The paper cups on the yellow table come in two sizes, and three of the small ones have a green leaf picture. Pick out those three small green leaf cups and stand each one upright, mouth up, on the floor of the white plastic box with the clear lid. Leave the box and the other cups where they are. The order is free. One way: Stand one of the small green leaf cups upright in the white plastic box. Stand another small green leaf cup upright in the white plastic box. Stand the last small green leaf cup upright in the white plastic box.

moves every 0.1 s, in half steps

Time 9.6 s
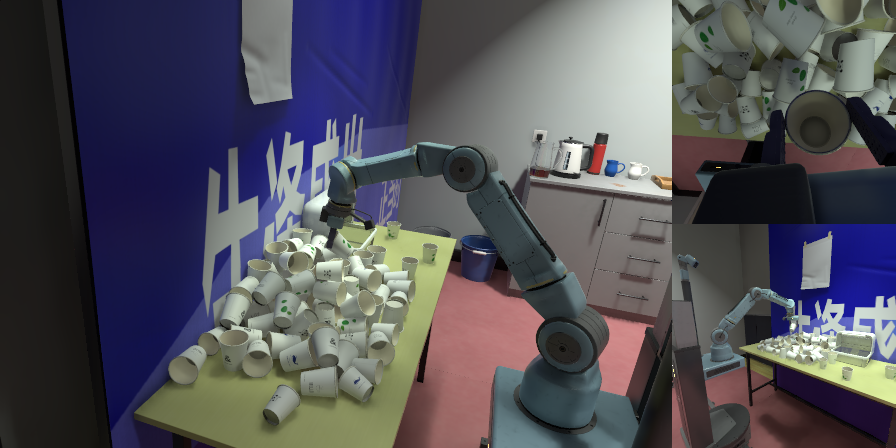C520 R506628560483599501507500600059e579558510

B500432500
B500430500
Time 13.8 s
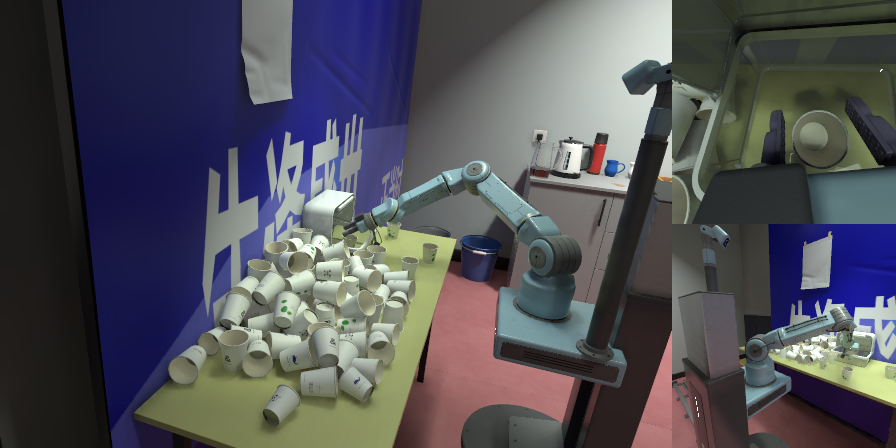C520 R519667680415553507508500600059e633600664

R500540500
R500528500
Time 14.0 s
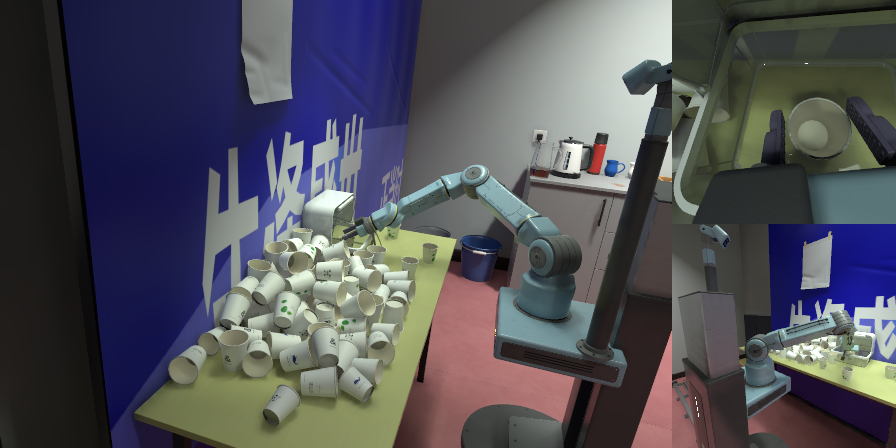C520 R519670681415552508508498600060e633603665

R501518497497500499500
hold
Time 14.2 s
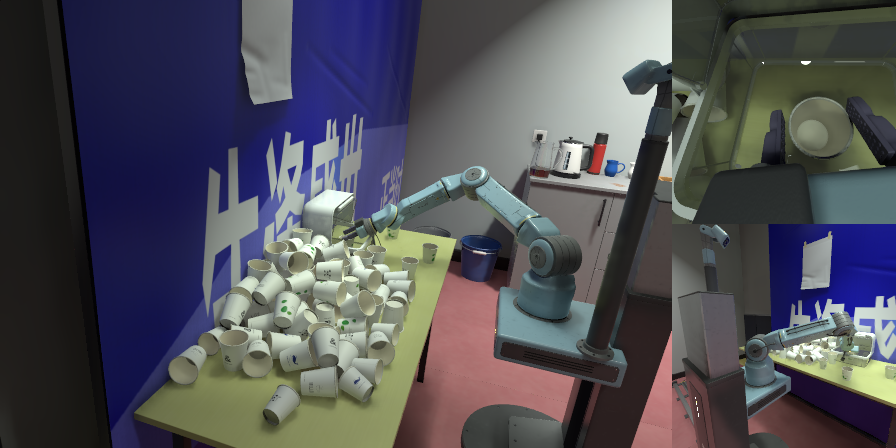C520 R520671681415552508508498600060e633605666

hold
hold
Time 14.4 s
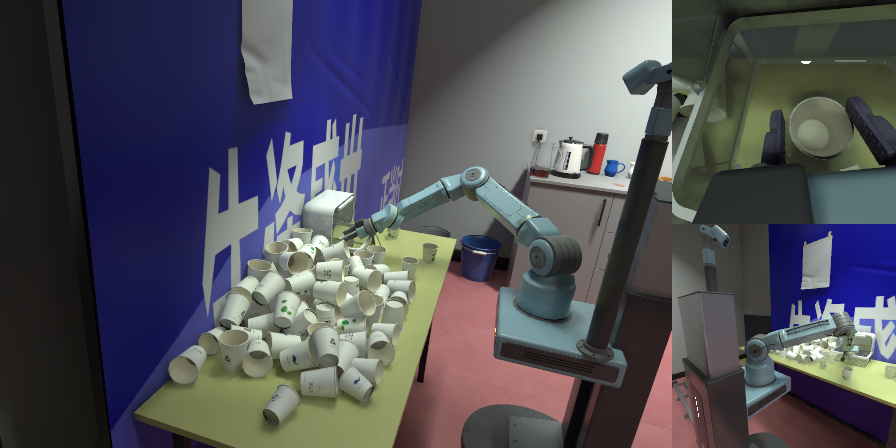C520 R520671681415552508508498600059e633605666

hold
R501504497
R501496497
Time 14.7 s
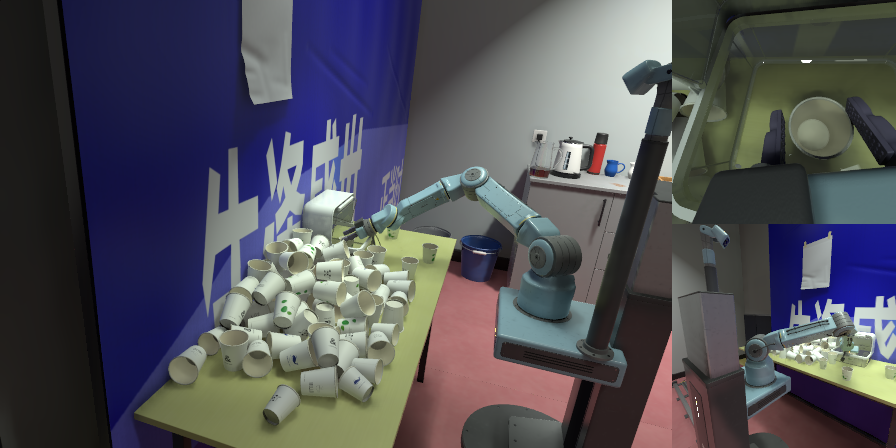C520 R520671681415552507508499600059e633605666

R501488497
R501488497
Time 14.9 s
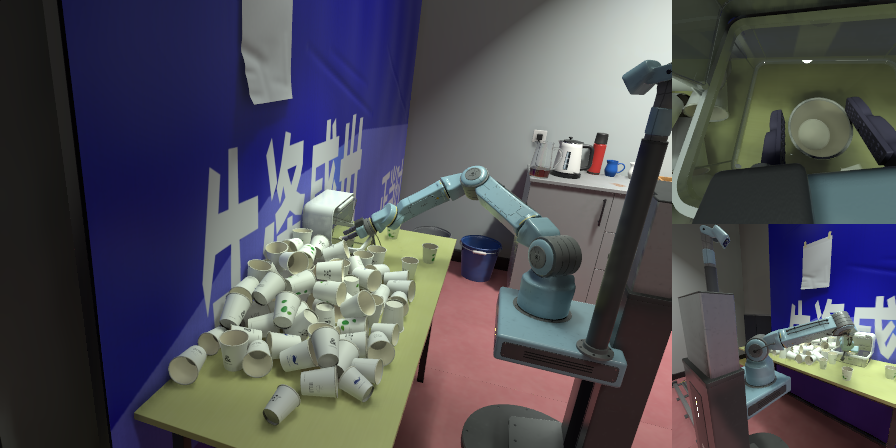C520 R520670680415553507508500600059e633604665

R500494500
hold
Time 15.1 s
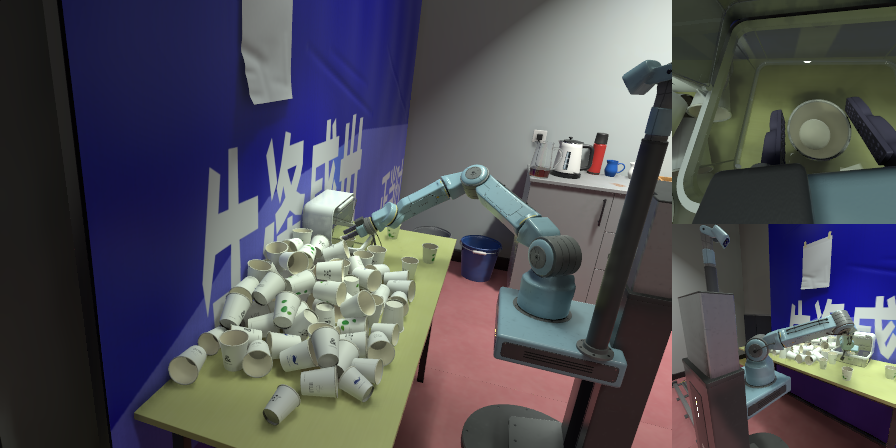C520 R520670680415553507508500600059e633603665

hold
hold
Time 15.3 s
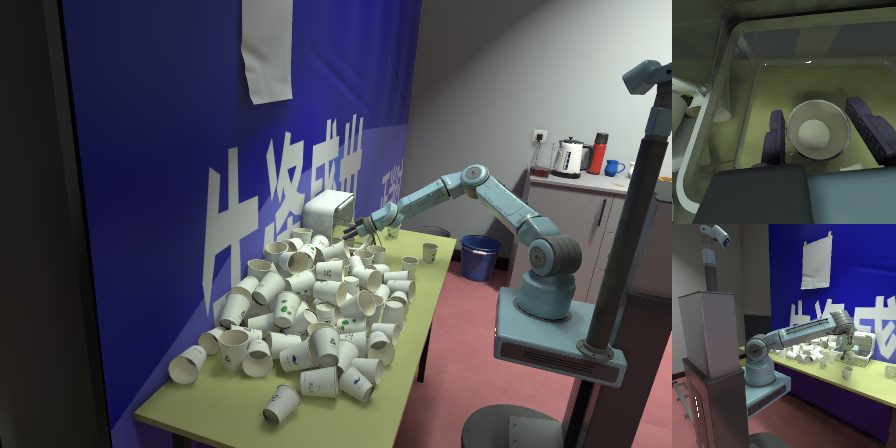C520 R520669680415553507508500600059e633603665

R502480496500500500513
R506458491
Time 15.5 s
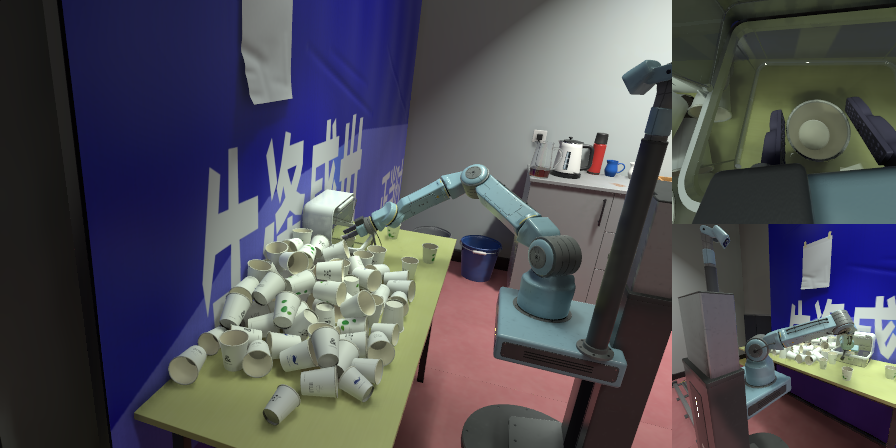C520 R520669680415553507508500600059e633602665

R523436492500502496500
R545432493498506489500
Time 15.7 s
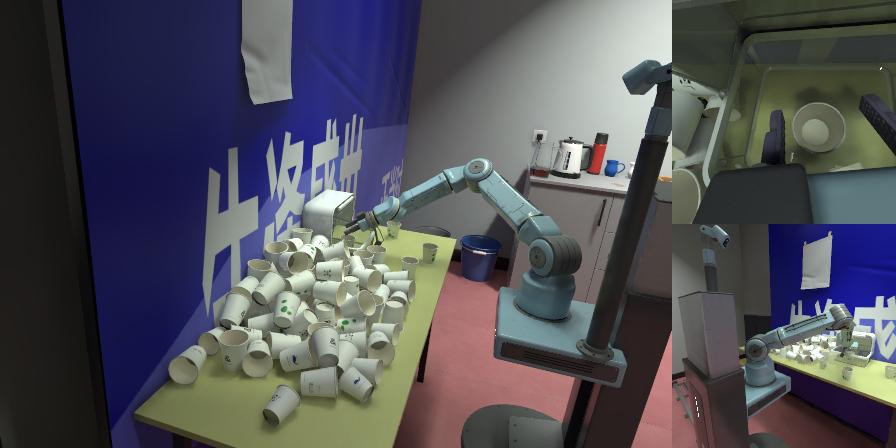C520 R521663679416553507508500600072e635595662

R576456489495510484500
R601490488493512478500
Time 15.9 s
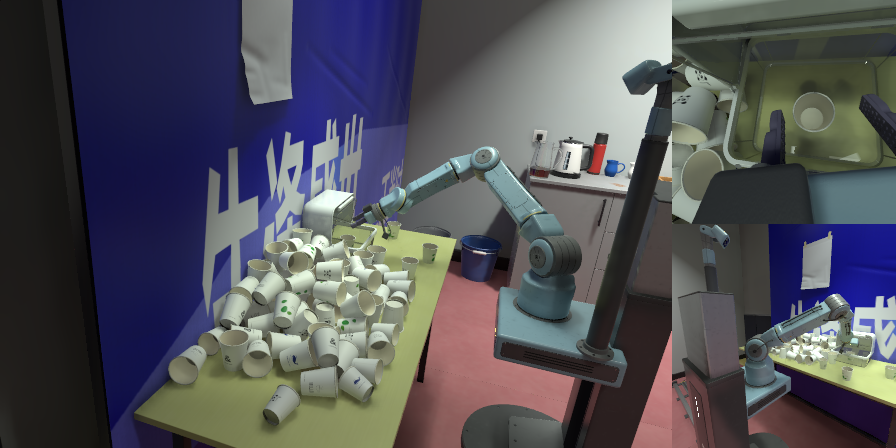C520 R527656678418557509511500599072e638584658

R612506490493512474500
R613508487493512474500
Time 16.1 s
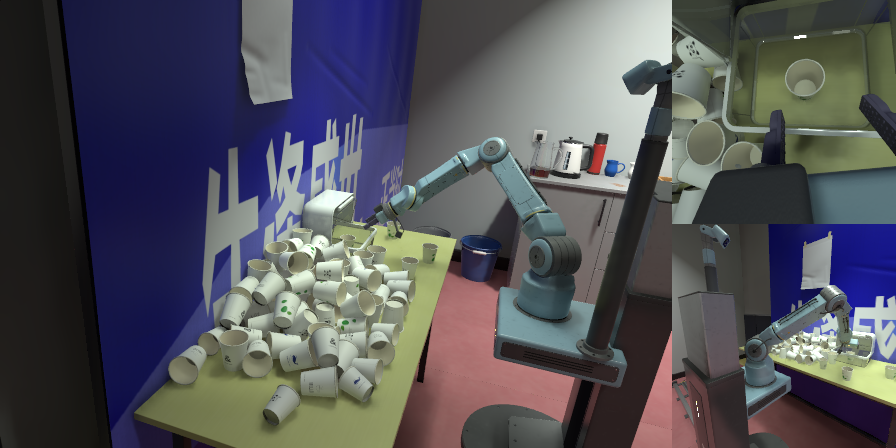C520 R542656677426566511517502598072e643575654

R615510486492514472500
R617510487492514472500
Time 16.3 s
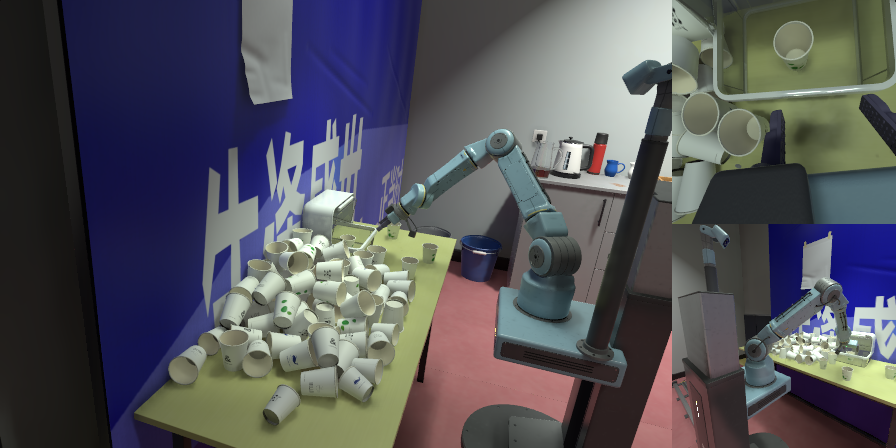C520 R554657676433573513523503597072e646567648

R616508485493514474500
R615508486493514474500
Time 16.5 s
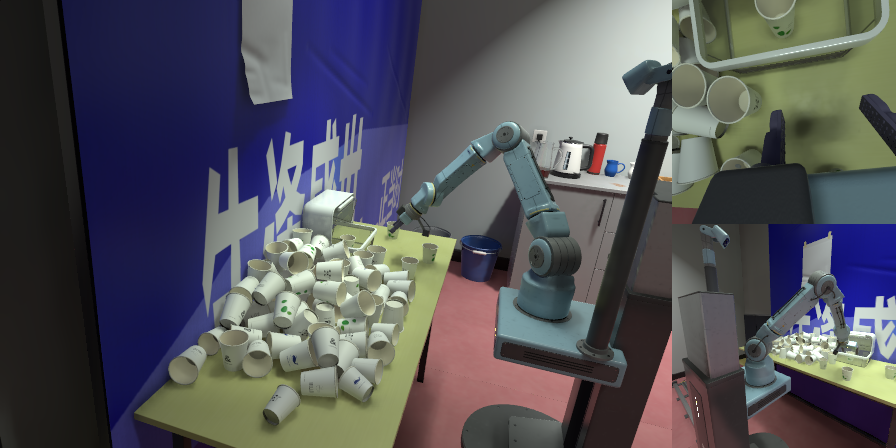C520 R564658675439578514527503596072e649560642

R615508486492514472500
R612508486492512472500
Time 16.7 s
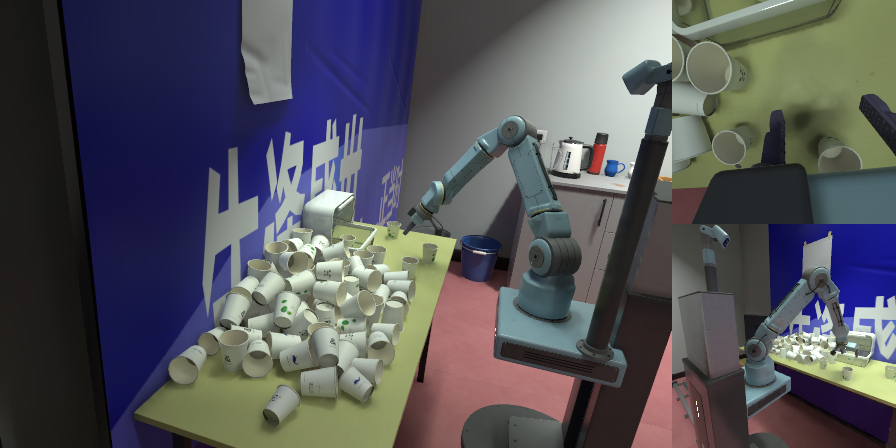C520 R579659673450585516534503594072e650554636

R607506486493512474500e493462445
R597506488495510477500e492470453
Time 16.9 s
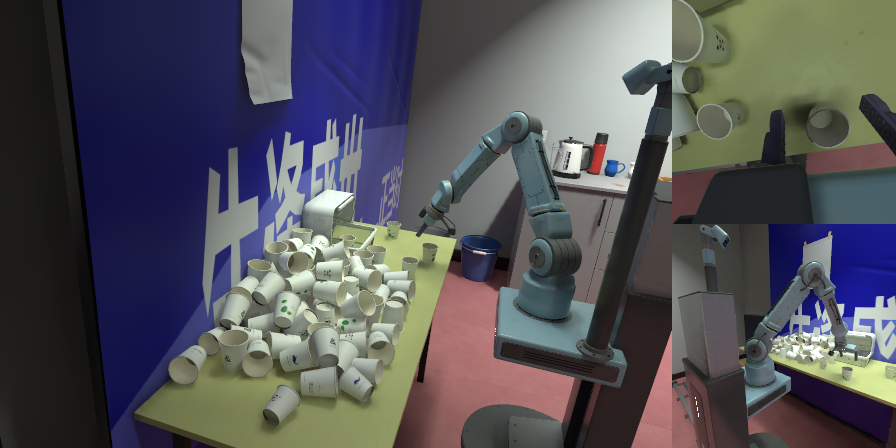C520 R589659672457589515538502593072e650550630

R572504490495508482500
R551504494497506488500
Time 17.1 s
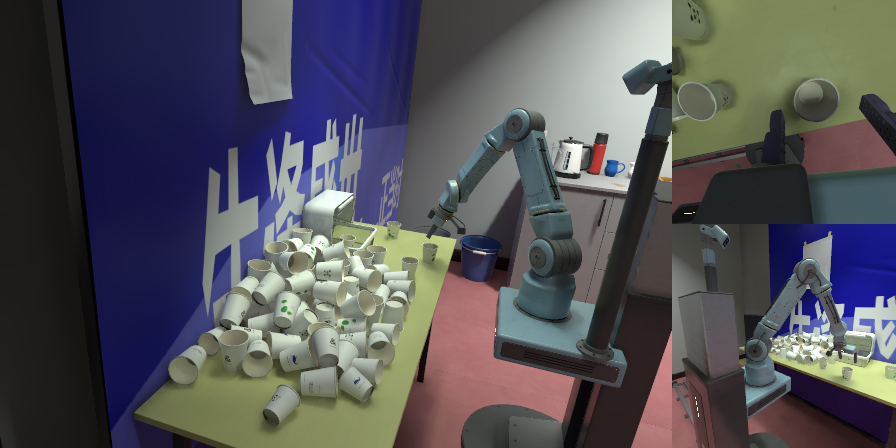C520 R598660671465592515542501591072e650547626

R524504497498502494500
R509502499
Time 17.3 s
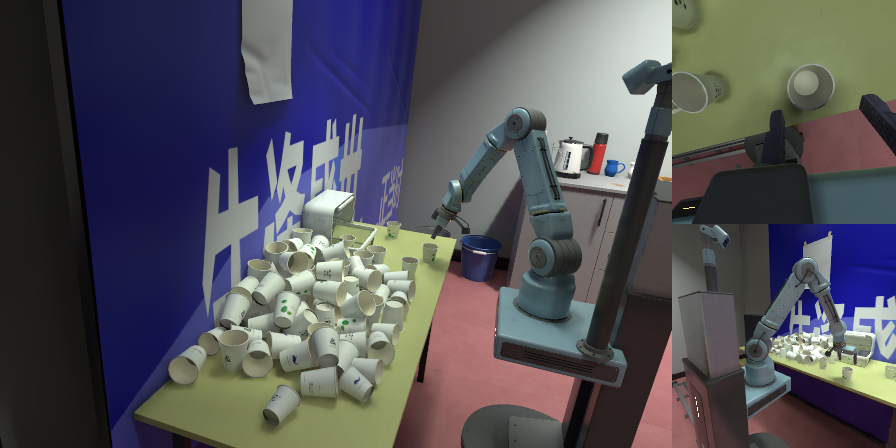C520 R603660670468594515543500590072e650547625

R500502500499500498500
hold
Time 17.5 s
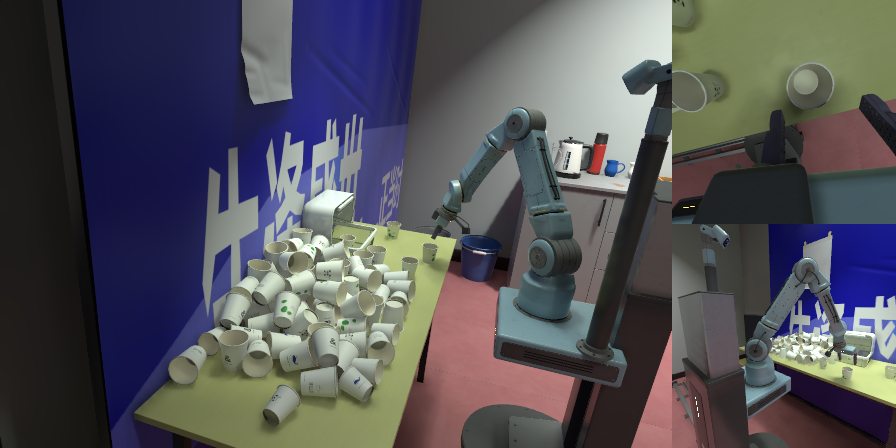C520 R603660670469594515543500590072e649547625

hold
R493524504
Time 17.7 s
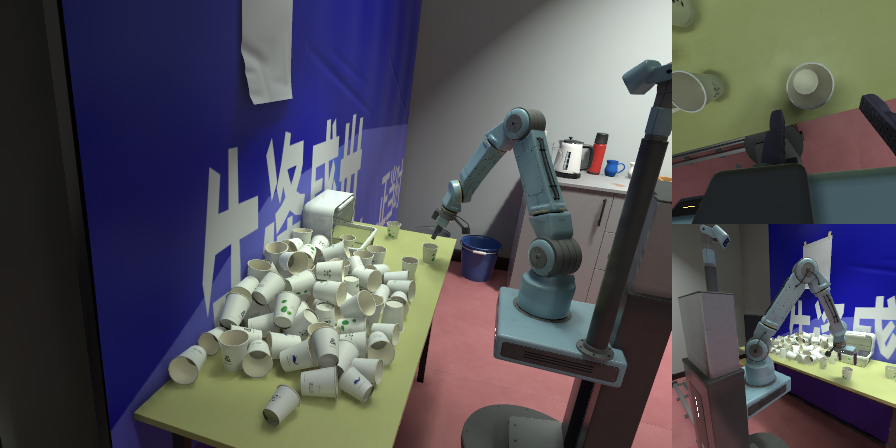C520 R603660670469594515543500590072e649547625

R485548507
R482558509
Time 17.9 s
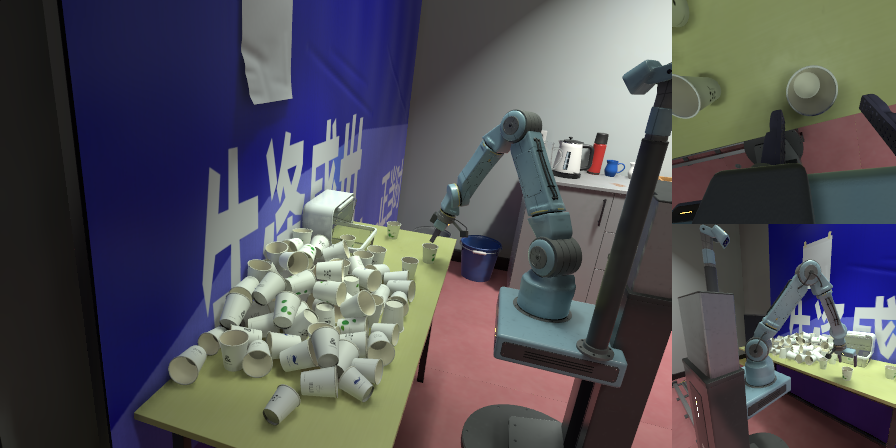C520 R602665671469594515543500590072e648550630

R484554508
R488542508
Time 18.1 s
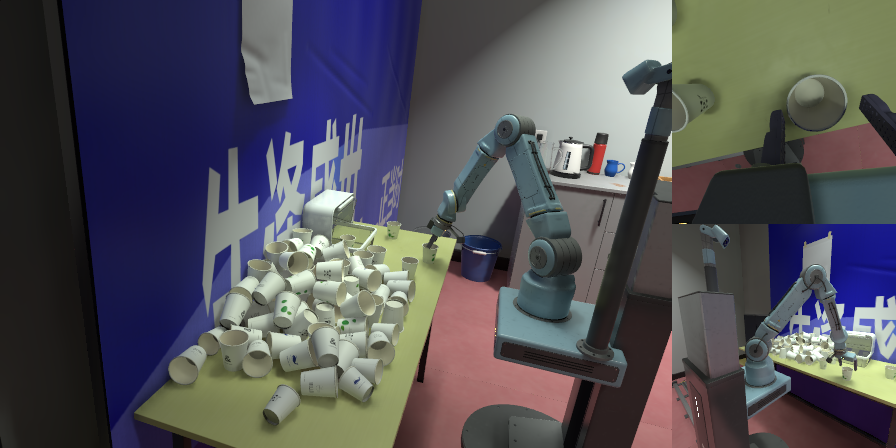C520 R600671672469594515543500590072e645554634

R493530507
hold
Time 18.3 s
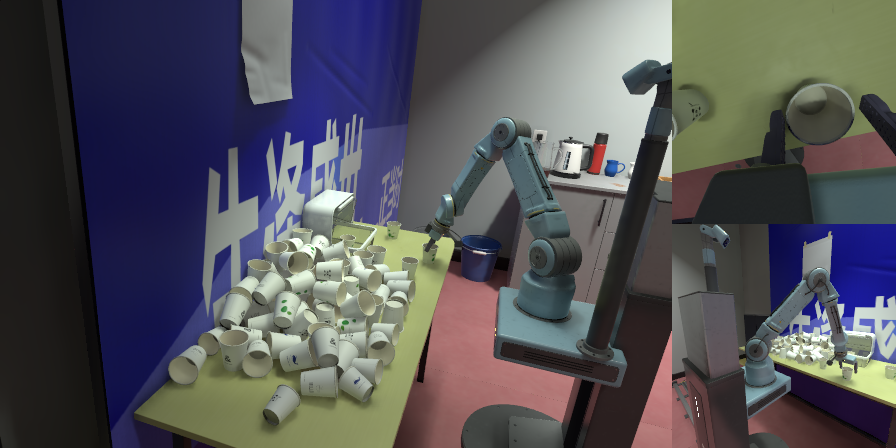C520 R599674672469594515543500590072e644556637

R498504501
hold
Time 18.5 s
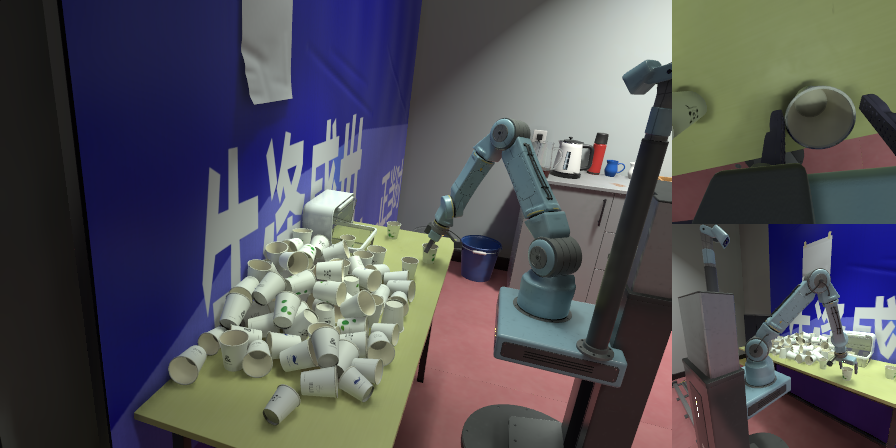C520 R599675673469594515543500590072e644557638

hold
R500500500500500500487
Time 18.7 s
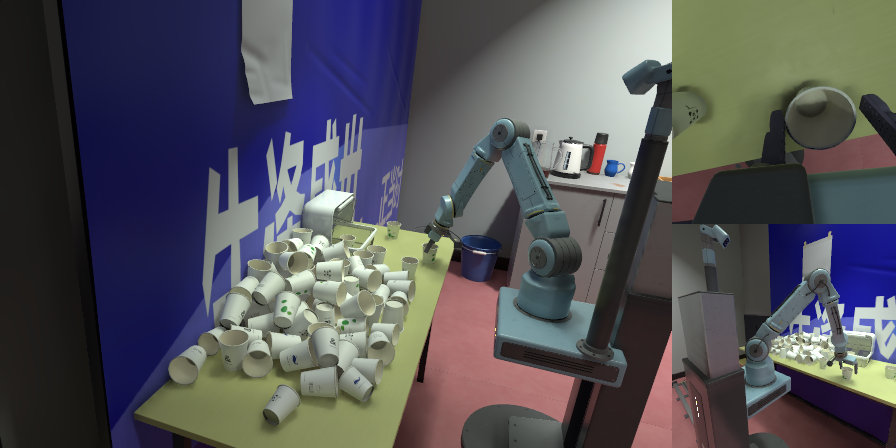C520 R599675673469594515543500590072e644557638

hold
hold
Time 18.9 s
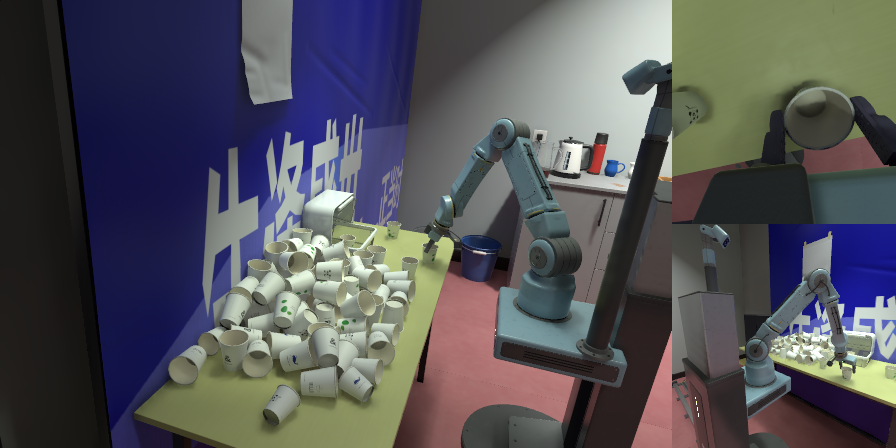C520 R599675673469594515543500590061e644557638

hold
hold
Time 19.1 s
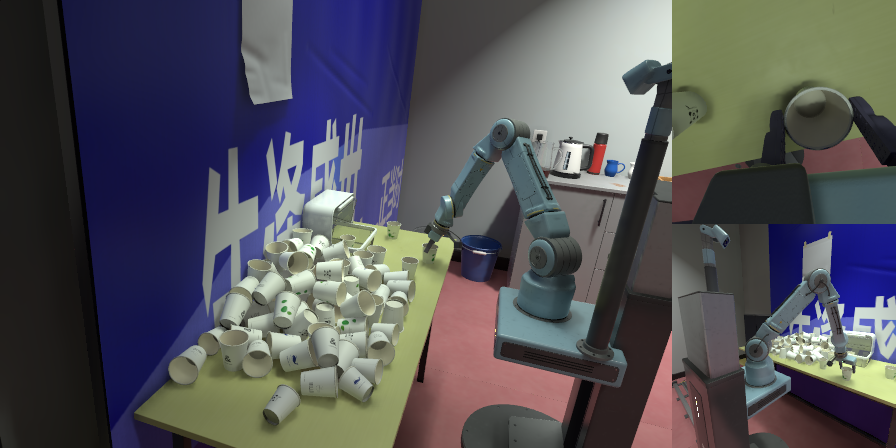C520 R599675673469594515543500590060e644557638

hold
R500474500
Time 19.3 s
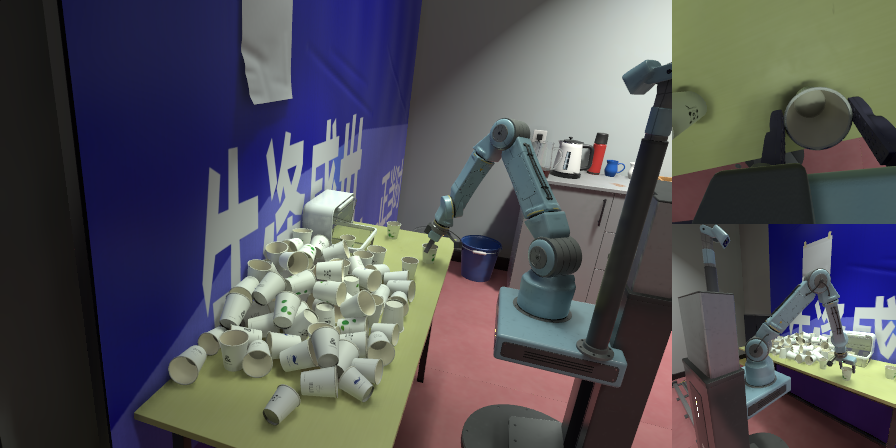C520 R599675673469594515543500590060e644557638

R497446499
R485422498
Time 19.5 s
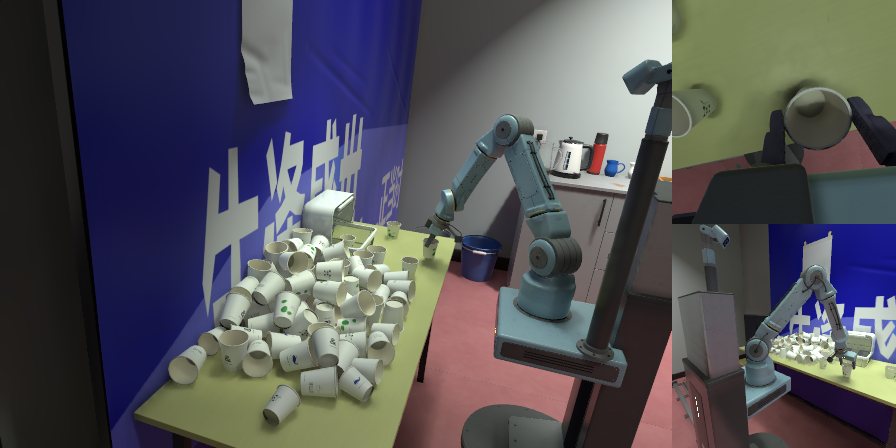C520 R598667673469594515543500590059e645553633

R467414497
R451422493
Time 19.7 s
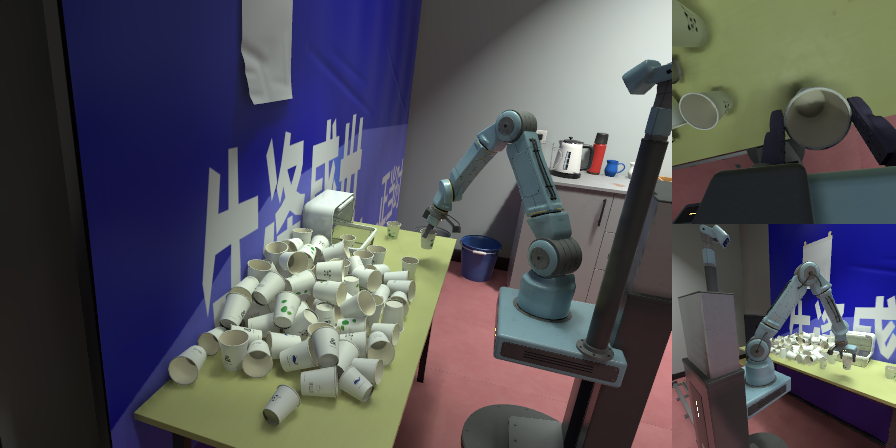C520 R595660672469594515543500590059e643549626

R444442493
R449464494
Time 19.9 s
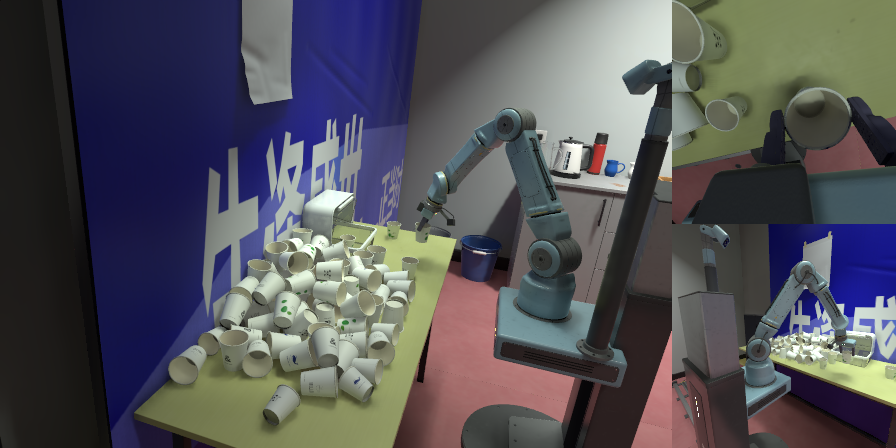C520 R588652671469594515543500590059e640547620

R462480496
R480492498
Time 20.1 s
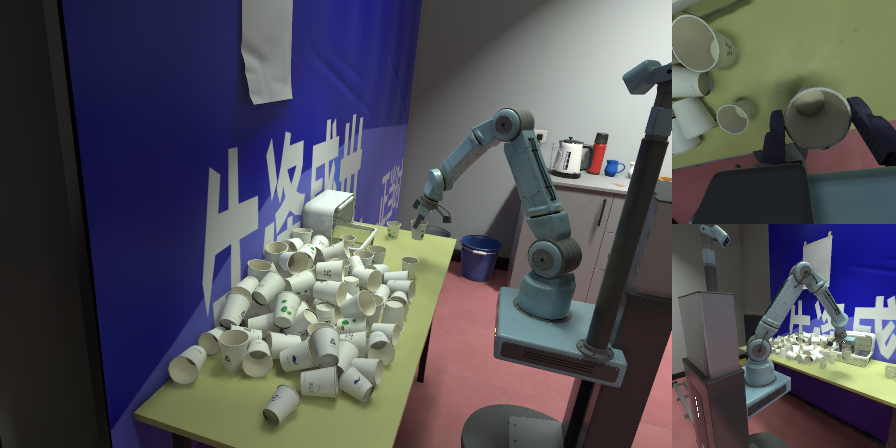C520 R584651671469594515543500590059e638546618

R493498500
hold
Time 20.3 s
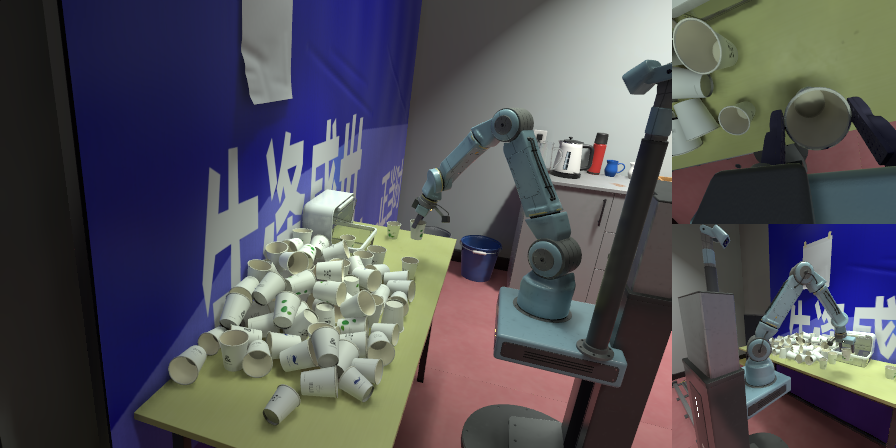C520 R584651671469594515543500590059e637546618

hold
R475500497
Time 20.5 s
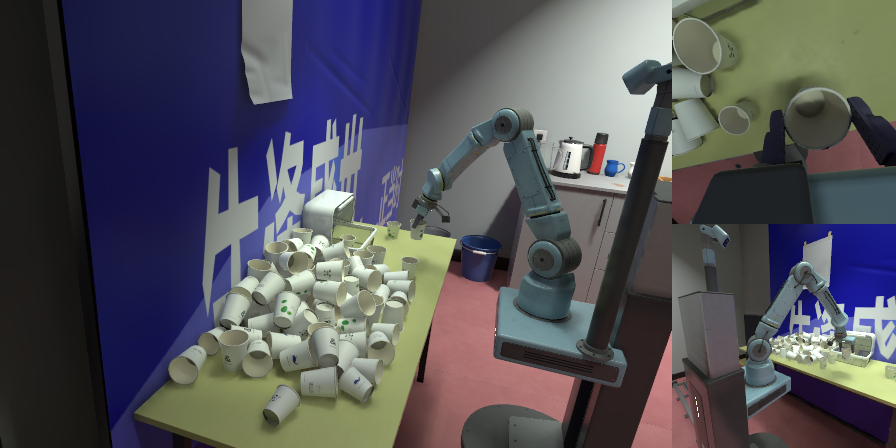C520 R583650671469594515543500590059e637546618

R445498492
R417500489
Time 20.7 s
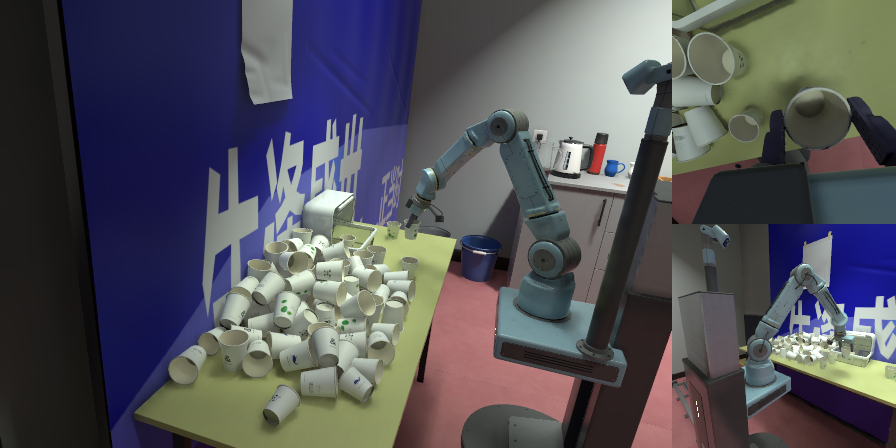C520 R576650670469594515543500590059e634547618

R402498487
R393498488
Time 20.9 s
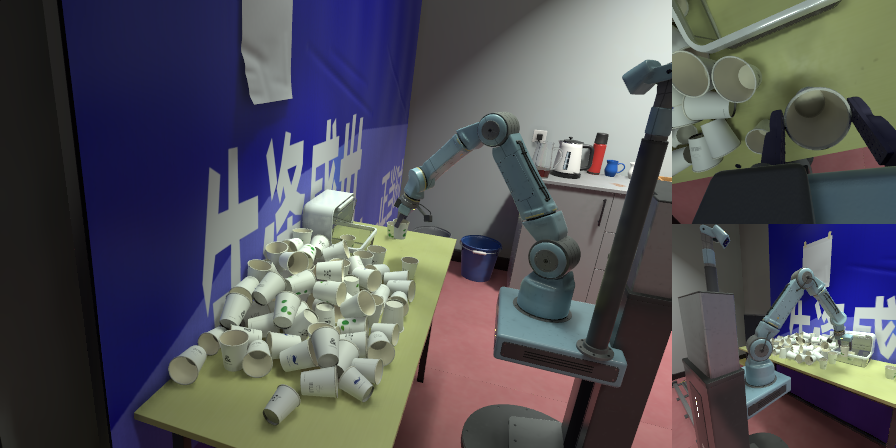C520 R565650668469594514543500590059e627550617

R393498485
R393498485
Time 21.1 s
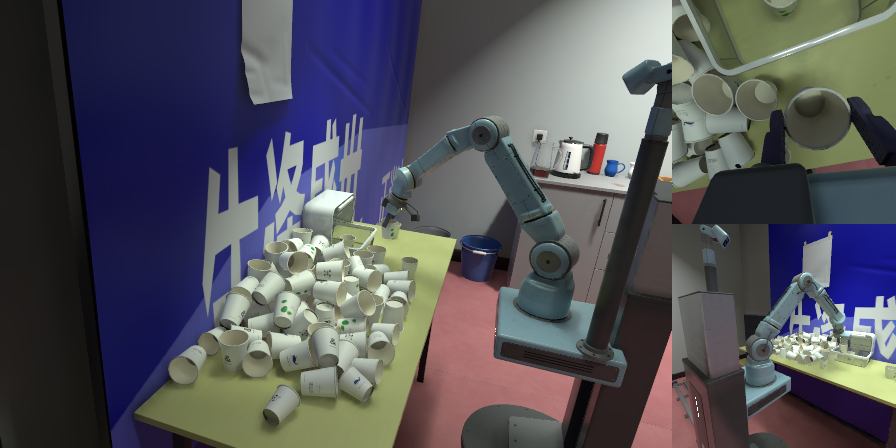C520 R556650667469594514543500590059e620554615

R392498486
R394500487
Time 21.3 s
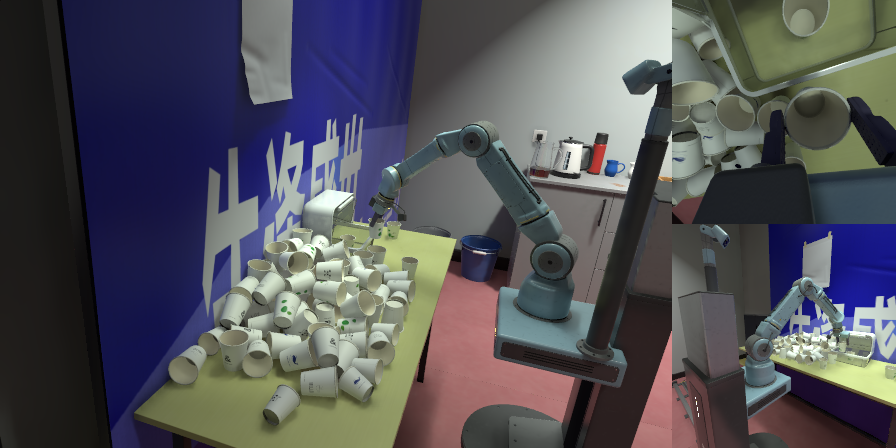C520 R541649665469594514543500590059e612558614

R397508487
R416534492
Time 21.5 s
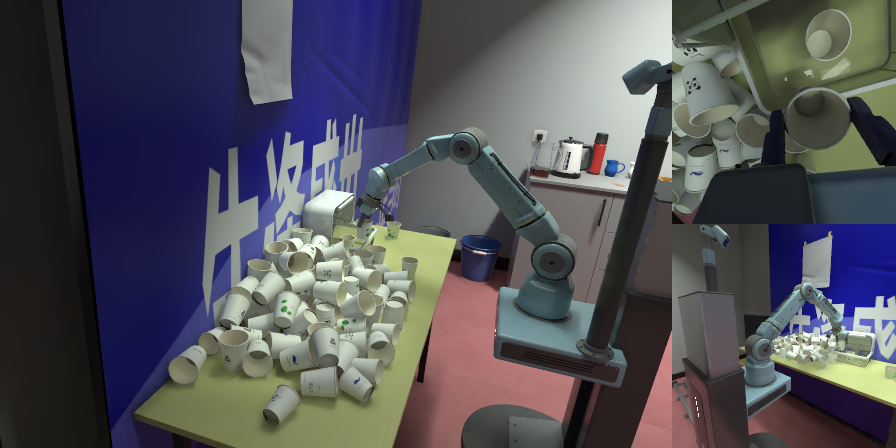C520 R530651663469594514543500590059e605563613

R438560496
R467574500
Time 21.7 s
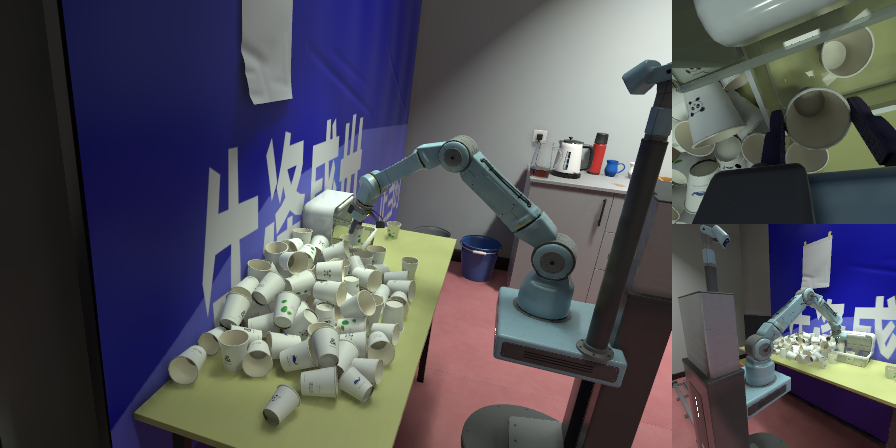C520 R525659663469594514543500590059e599570613

R488576500
R499566503
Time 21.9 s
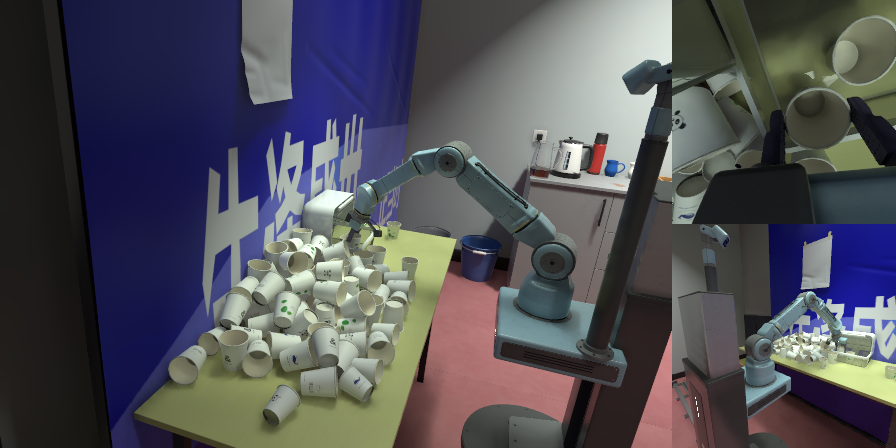C520 R524665663469594514543500590059e596575615

R501552502
R502536499
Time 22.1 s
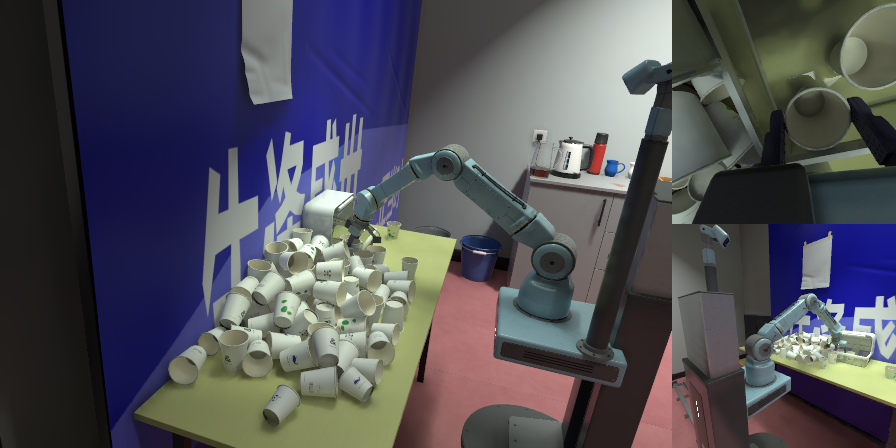C520 R524672663469594514543500590059e595577617

R502526499
hold
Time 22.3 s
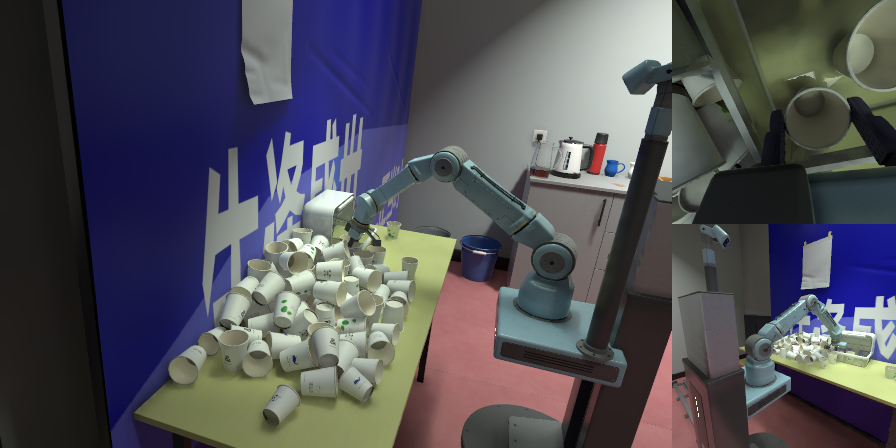C520 R524674663469594515543500590059e594579617

hold
R500500500
hold
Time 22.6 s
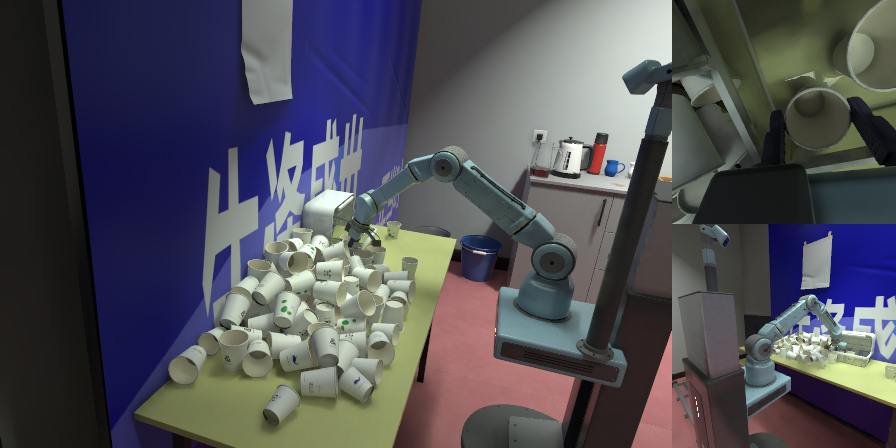C520 R524674663469594515543500590059e594579617

R500500500500500500513
hold
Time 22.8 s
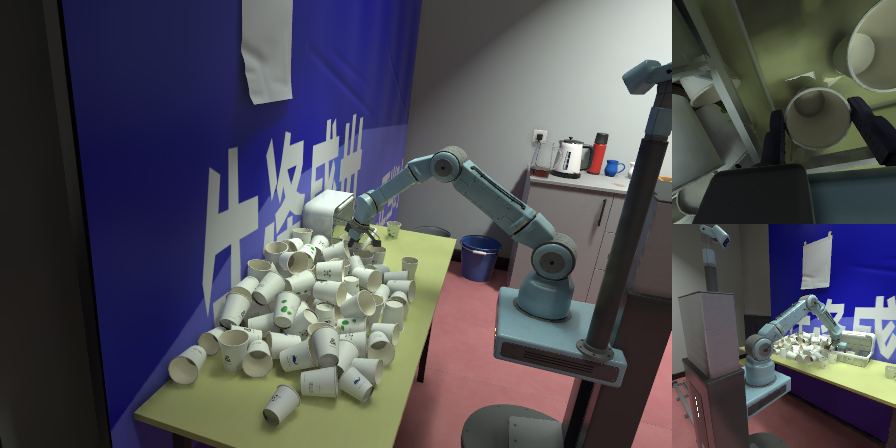C520 R524674663469594515543500590063e594579617

hold
hold
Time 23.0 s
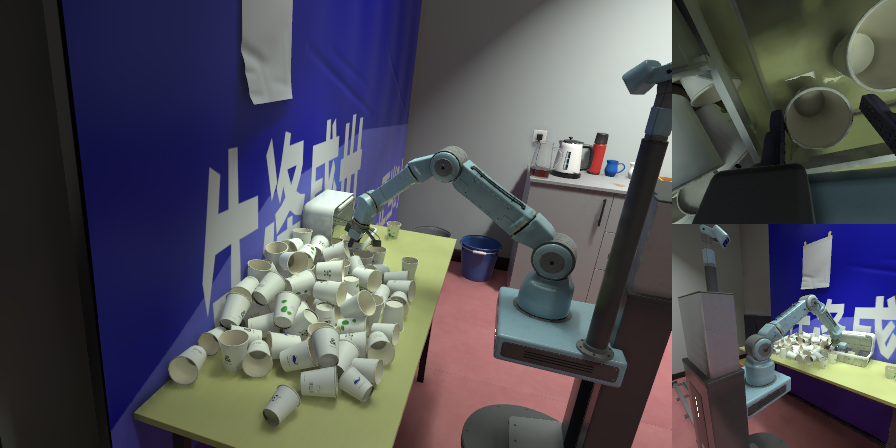C520 R524674663469594515543500590072e594579617

R500498500
R502484496
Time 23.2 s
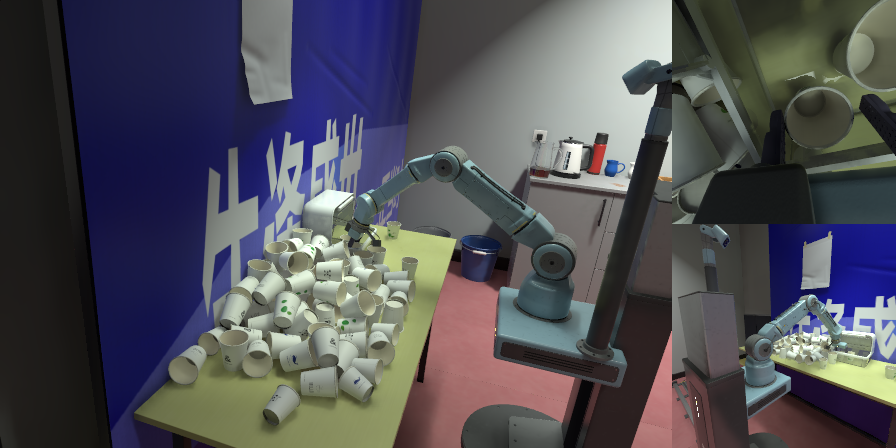C520 R524674663469594514543500590072e594579617

R506464494
R519440500
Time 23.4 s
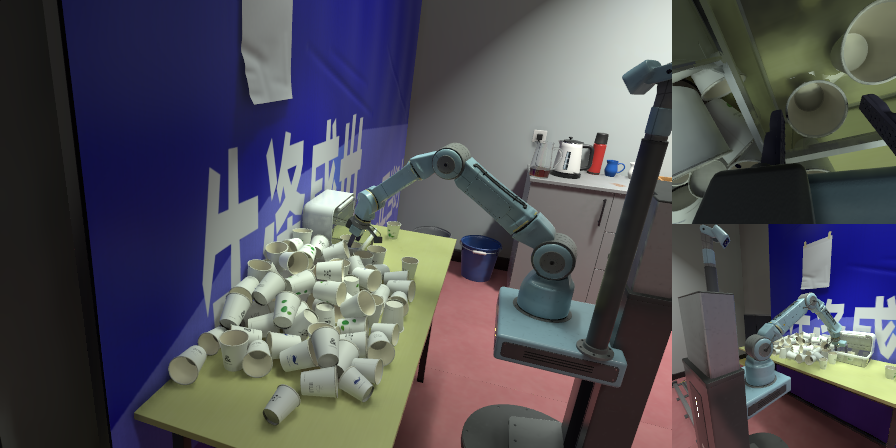C520 R525669662469594515543500590072e595576616

R532430513
R548448543500498500500
